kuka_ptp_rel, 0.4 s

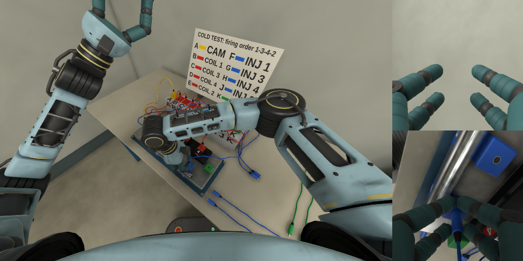R joints 87 -1 -100 94 87 -97 108, 349 38 909, 3 -28 -96, 98 -19 8, 0, tips 18 -10 129, 19 7 128, -19 13 130, -19 -14 130. L joints 42 46 -25 120 -6 6 93, 506 105 1362, 44 -67 60, 15 -60 -78, 30, tips 19 23 131, 19 -24 131, -19 -24 131, -19 23 131. Torso joints 704. Base. Head -2 52. Camera 130 -1 1397, 61 -2 -79, -4 -100 0

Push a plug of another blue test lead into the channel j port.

R: PTP_REL {A1 -0.01, A2 0.00, A3 -0.01, A4 -0.11, A5 0.00, A6 0.02, A7 -0.11}
R: GRIP(29.7)
R: SET_thumb({thumb_x 0.0, thumb_y -3.7, thumb_z 0.9})
R: SET_index({index_x 0.0, index_y 4.8, index_z 1.3})
R: SET_middle({middle_x 0.0, middle_y 4.6, middle_z 0.8})
R: SET_ring({ring_x 0.0, ring_y -5.2, ring_z 0.7})
L: PTP_REL {A1 0.06, A2 -0.05, A3 -0.07, A4 -0.15, A5 -0.01, A6 0.07, A7 -0.01}
L: GRIP(30.6)
